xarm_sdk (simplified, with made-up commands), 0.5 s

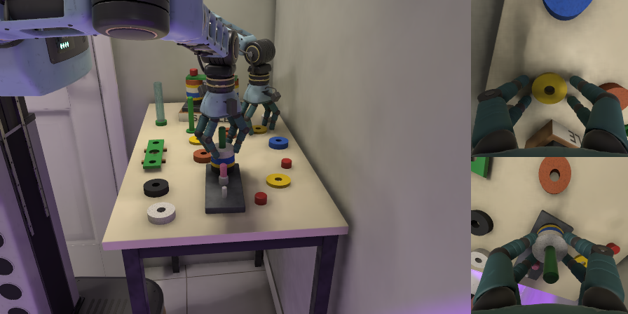R 432 -35 76, 0 0 -100, 83 56 0, 35, tips 18 -24 130, 19 27 131, -19 25 131, -19 -26 131. L 529 252 14, 0 0 -100, -84 -54 0, 59, tips 18 37 131, 19 -38 131, -19 -38 131, -19 37 131. Base. Camera 467 -796 424, -1 90 -44, 100 1 0
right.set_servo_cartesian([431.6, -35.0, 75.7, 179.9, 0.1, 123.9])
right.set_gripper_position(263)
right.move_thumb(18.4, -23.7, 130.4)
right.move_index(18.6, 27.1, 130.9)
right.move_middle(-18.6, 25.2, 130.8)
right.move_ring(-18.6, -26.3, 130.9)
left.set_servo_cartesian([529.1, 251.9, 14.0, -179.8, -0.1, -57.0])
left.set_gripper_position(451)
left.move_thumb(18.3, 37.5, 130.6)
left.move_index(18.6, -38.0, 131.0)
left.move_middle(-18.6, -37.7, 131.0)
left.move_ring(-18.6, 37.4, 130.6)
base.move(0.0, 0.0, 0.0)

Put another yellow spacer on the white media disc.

right.set_servo_cartesian([432.2, -34.9, 74.8, 179.9, 0.1, 123.9])
right.set_gripper_position(316)
right.move_thumb(18.5, -28.3, 130.4)
right.move_index(18.6, 31.7, 131.1)
right.move_middle(-18.6, 29.9, 130.8)
right.move_ring(-18.6, -30.9, 131.0)
left.set_servo_cartesian([529.1, 251.4, 11.4, -180.0, -0.2, -57.0])
left.set_gripper_position(341)
left.move_thumb(18.3, 29.3, 130.6)
left.move_index(18.6, -30.6, 131.0)
left.move_middle(-18.6, -31.3, 131.0)
left.move_ring(-18.6, 30.5, 130.6)
